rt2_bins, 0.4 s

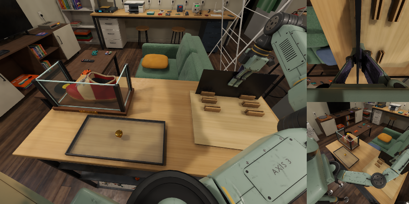R 813 -166 104, -4 17 -99, -97 -23 0, 4. Base. Head 21 47. Camera 231 29 468, 64 25 -73, 36 -93 0

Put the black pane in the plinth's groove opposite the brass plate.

0 128 128 137 128 128 128 255 128 128 128 128 128
